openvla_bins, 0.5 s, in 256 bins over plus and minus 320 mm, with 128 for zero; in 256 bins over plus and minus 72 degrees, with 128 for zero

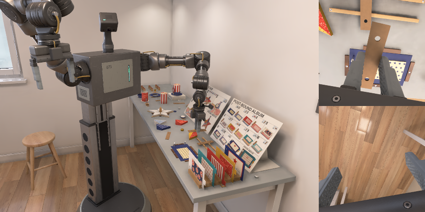R -341 -80 775, 3 93 35, 67 -28 69, 99. L 228 139 1398, -1 94 34, 18 33 -92, 23. Base. Camera 731, 1 -94 -34

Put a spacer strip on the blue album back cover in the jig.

105 166 115 141 147 86 73 98 153 128 129 119 125 0 128 128 128
